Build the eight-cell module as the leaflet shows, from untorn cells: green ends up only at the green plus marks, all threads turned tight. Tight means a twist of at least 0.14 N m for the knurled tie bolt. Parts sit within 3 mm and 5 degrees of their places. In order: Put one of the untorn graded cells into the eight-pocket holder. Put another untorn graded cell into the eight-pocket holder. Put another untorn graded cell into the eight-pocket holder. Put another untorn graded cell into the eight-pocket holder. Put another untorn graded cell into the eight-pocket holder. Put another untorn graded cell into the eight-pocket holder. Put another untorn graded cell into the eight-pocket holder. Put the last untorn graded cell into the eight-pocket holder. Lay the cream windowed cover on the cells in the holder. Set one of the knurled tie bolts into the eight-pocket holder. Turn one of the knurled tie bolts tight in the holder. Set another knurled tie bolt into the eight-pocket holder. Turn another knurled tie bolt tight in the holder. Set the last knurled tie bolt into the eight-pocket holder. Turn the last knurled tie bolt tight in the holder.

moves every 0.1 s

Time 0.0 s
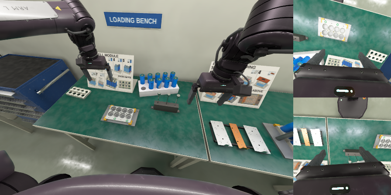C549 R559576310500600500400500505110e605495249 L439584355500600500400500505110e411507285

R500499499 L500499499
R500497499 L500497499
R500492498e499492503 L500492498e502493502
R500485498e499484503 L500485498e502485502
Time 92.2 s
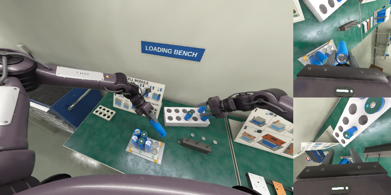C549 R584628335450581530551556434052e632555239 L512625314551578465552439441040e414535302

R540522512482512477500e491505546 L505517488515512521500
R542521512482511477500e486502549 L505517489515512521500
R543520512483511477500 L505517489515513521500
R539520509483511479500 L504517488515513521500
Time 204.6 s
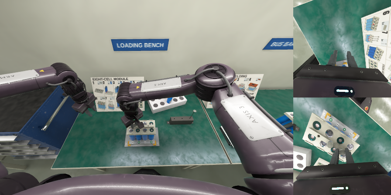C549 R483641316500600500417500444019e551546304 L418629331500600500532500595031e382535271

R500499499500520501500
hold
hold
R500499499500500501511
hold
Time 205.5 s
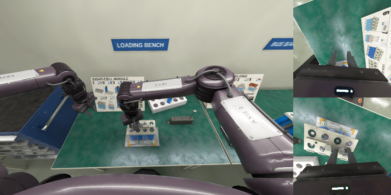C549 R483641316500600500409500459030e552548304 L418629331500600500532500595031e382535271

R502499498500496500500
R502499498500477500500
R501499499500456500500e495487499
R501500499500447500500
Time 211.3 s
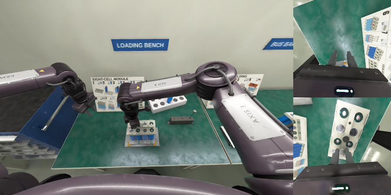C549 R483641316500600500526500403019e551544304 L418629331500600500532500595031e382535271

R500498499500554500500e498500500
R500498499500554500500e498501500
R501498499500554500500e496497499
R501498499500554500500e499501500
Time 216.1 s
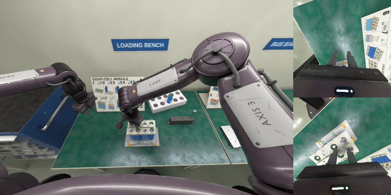C549 R483641316500600500412500548030e542526299 L418629331500600500532500595031e382535271

hold
hold
hold
hold
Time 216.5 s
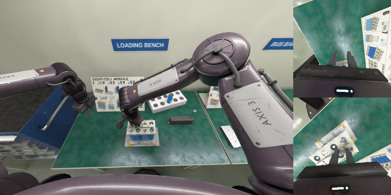C549 R483641316500600500412500548020e542527299 L418629331500600500532500595031e382535271

R501499499
hold
hold
R501499499500512500500
R501499499500533500500
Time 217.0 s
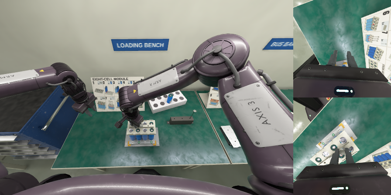C549 R483641316500600500420500560019e543527299 L418629331500600500532500595031e382535271

R501499499500547500500
R501499499500550500500
R501499499500550500500
R501499499500551500500
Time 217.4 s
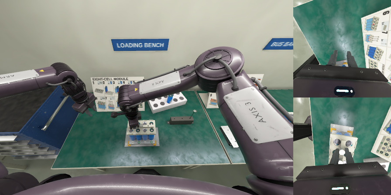C549 R483641316500600500484500599019e547534302 L418629331500600500532500595031e382535271

R501499499500551500500
R501499499500551500500
R501498499500551500500
R501498499500551500500
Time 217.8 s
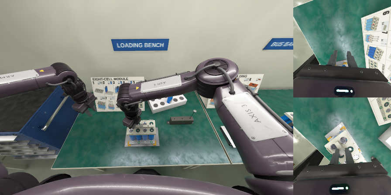C549 R483641316500600500558500582019e550542304 L418629331500600500532500595031e382535271

R501498499500551500500e501509501
R501498499500551500500e498502500
R501498499500551501500e496498499
R501498499500551501500e500500500
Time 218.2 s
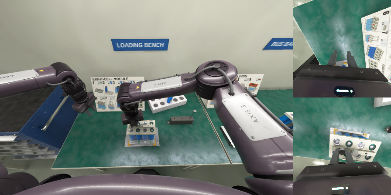C549 R483641316500600500599500517019e551543304 L418629331500600500532500595031e382535271

R500498499500550500500e498501500
R500498499500551500500e498500500
R500498499500551501500e499499500
R500498499500551501500e499503500
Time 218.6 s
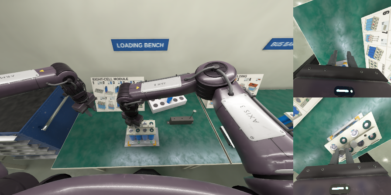C549 R483641316500600500582500443019e550544304 L418629331500600500532500595031e382535271

R500498499500551500500e499500500
R500498499500551500500e499499500
R500498499500551501500e500499500
R500498499500551501500e497497499
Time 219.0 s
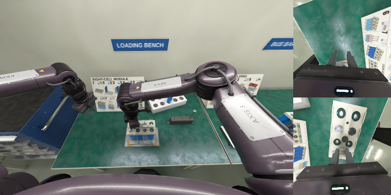C549 R483641316500600500519500402019e550544304 L418629331500600500532500595031e382535271

R500498499500551500500e499500500
R500498499500551500500e498502500
R501498499500552500500e499500500
R502498499500552500500e500498500
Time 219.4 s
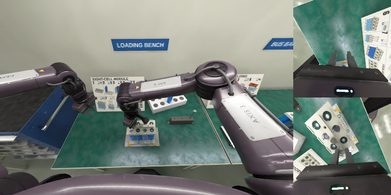C549 R483641316500600500445500417019e550544304 L418629331500600500532500595031e382535271

R502499498500546500500
R501499498500535500500e501507501
R501499498500525500500
R501499498500516500500
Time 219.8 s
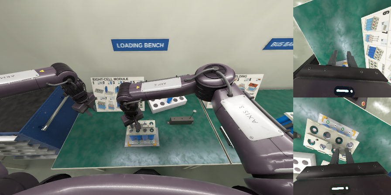C549 R483641316500600500413500451019e551546304 L418629331500600500532500595031e382535271

R501499498500510501500
R501499498500507501500
R501499498500504500500
R501499498500502500500
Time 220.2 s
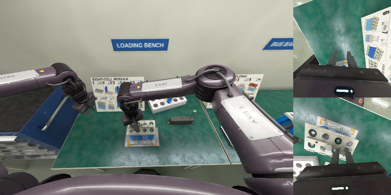C549 R483641316500600500409500458019e551547304 L418629331500600500532500595031e382535271

hold
hold
R501499498500501500511
hold
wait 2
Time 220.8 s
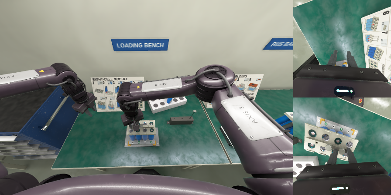C549 R483641315500600500409500459030e552547304 L418629331500600500532500595031e382535271

hold
hold
R502490500e498490499
R504472500e502474498
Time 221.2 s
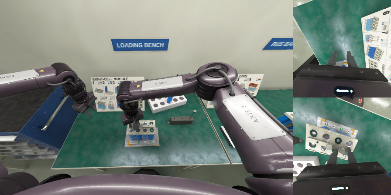C549 R483638316500600500409500459030e552545304 L418629331500600500532500595031e382535271

R517468503500495500500e513470497
R537482508500487500500e530480498
R551496512500477500500e540488497
R555501514500468500500e540489495
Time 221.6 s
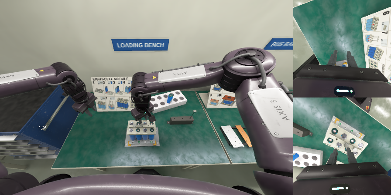C549 R500631320500600501422500437030e564535303 L418629331500600500532500595031e382535271

R555503513500463500500e538488492
R553502513500461500500e537491490
R552502512500461500500e534495489
R553501512500462499500
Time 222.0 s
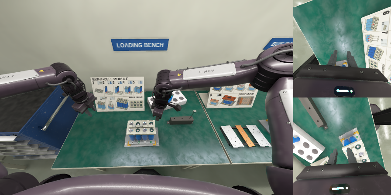C549 R522632326499600500470500405030e582531298 L418629331500600500532500595031e382535271

R554501513500462500500
R554502513500461500500
R554502513501461500500
R554502514501461500500e530510485
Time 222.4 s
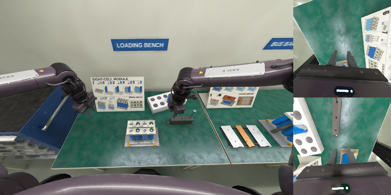C549 R546633333499600500528500404030e595527291 L418629331500600500532500595031e382535271

R553502513500461500500e528517487
R554503512500461499500e525514486
R554502513501465499500e522513486
R553503513501472500500e517511488
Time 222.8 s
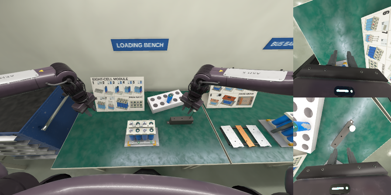C549 R569635339500600500574500433030e607534284 L418629331500600500532500595031e381535271

R549502512500482500500e511505491
R543501510e507506495
R530500507e505507497
R513500502e501504500
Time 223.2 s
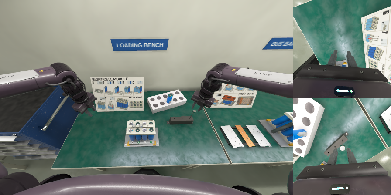C549 R585636343499600500581500441030e612536280 L417629331500600500532500595031e381535271

hold
hold
hold
hold
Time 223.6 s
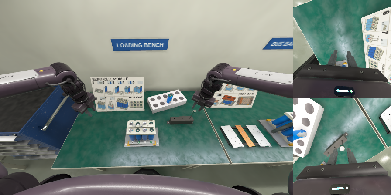C549 R585635343500600500581500441030e612536280 L418629331500600500532500595031e381535271

hold
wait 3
R499500499500499500500
hold
hold
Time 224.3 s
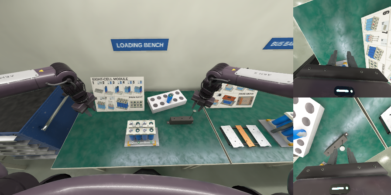C549 R585636343500600500581500442030e612536280 L418629331500600500532500595031e381535271

hold
R500503498
R500508498
R500511499
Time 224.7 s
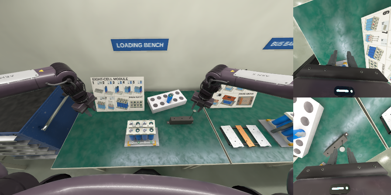C549 R585637343500600500581500442030e612537281 L418629331500600500532500595031e381535271

R500512499
R500511499e499512504
R500508499e499512503
R501505498
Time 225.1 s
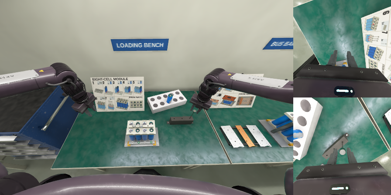C549 R585642343500600500581500442030e612541281 L418629331500600500532500595031e381535271

hold
hold
hold
R500499499501500500470
hold
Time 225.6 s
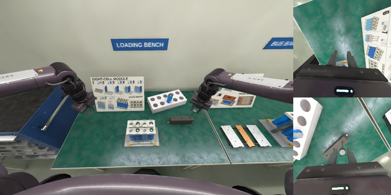C549 R585642343500600500581500442030e612541281 L418629331500600500532500595031e381535270

hold
hold
R500497499
R500487499
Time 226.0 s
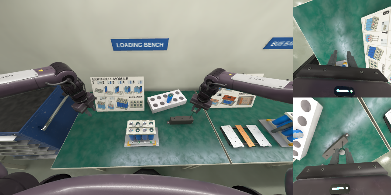C549 R585642343500600500581500442019e612541281 L418629331500600500532500595031e381535270

R500474498
R500465498
R500461498500499500500
R497460498499490500500
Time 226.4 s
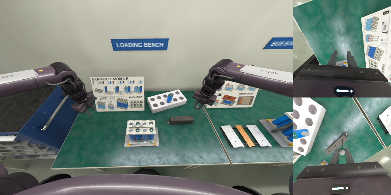C549 R585628343500600501582501442019e614536278 L418629331500600500532500595031e381535270

R492461496499478500500
R482468493500466500500
R472477490500458500500e491482503
R466483488500455500500e488483506
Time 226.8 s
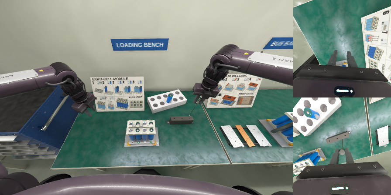C549 R577615341500600500599500487019e612528277 L417629331500600500532500595031e381535271

R464487487500455500500e487486508
R463489486500454500500e486487508
R463490487500454500500
R464490487500454500500
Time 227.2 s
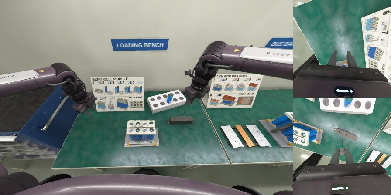C549 R561610336500600500584500554019e607522280 L418629331500600500532500595031e382535271

R464489487500454500500
R464489486500455501500
R463489486500455501500e479486508
R464490487500455500500e476484508
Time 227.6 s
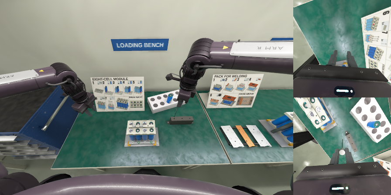C549 R544605330500600500530500596019e599516283 L418629331500600500532500595031e382535271

R464489487500454500500
R464489487500454500500
R464489487500455500500
R465490486500455500500
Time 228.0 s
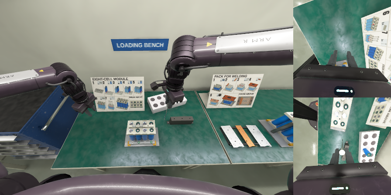C549 R528601325500600500461500592019e589510285 L418629331500600500532500595031e382535271

R464489486500456501500
R464489486500463501500
R465490487500472500500e470489502
R469495489500485500500e472493503
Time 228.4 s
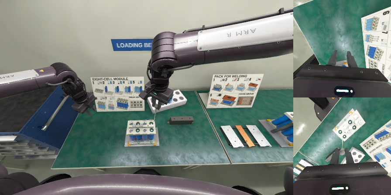C549 R512597320500600501418500557019e577505286 L418629331500600500532500595031e382535271

R475501490
R486509494
R497513498
R502509499
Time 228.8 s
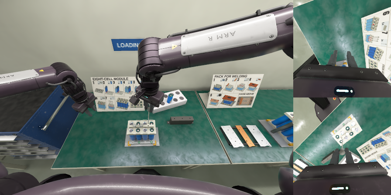C549 R505600317500600500415500553019e571506289 L418629331500600500532500595031e382535271

R502503498
hold
hold
hold
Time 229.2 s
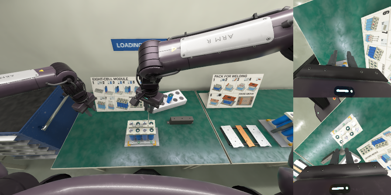C549 R504601317500600500416500553019e571506289 L418629331500600500532500595031e382535271

hold
hold
hold
hold
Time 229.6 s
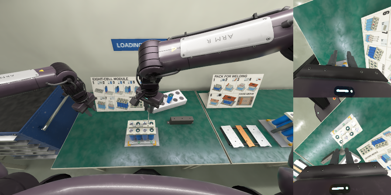C549 R505601317500600500416500554019e571506289 L418629331500600500532500595031e382535271

hold
R502499498
hold
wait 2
R500501497499500499500
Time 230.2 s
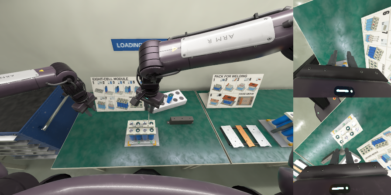C549 R505601317500600500416500554019e571506289 L418629331500600500532500595031e382535271

R499502495
R499503495
R501504497
R502504499
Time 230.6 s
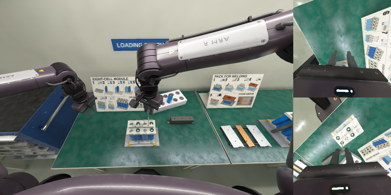C549 R504603316501600499416501554019e570507290 L418629331500600500532500595031e382535271

R502504499
R501505499
R501506498
hold
